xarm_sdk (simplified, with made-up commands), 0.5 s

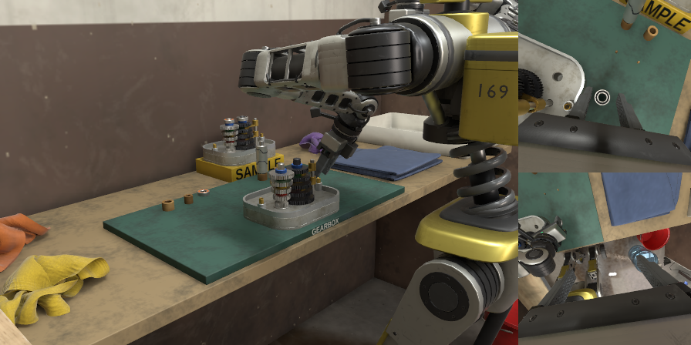R 280 -270 1139, 0 0 -100, 0 -100 0, 110. L 397 -78 875, 49 10 -86, 20 -98 0, 44. Base. Camera -356 856 1228, 69 -66 -28, -70 -72 -3
right.set_servo_cartesian([279.5, -269.9, 1138.7, -180.0, 0.0, 0.0])
right.set_gripper_position(850)
left.set_servo_cartesian([396.6, -78.1, 874.9, -179.9, -30.2, 11.3])
left.set_gripper_position(340)
base.move(0.0, 0.0, 0.0)

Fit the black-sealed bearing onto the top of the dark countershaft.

right.set_servo_cartesian([279.6, -269.9, 1138.7, -180.0, 0.0, 0.0])
left.set_servo_cartesian([398.0, -77.4, 836.0, -180.0, -30.2, 11.3])
base.move(0.1, 0.0, 0.0)
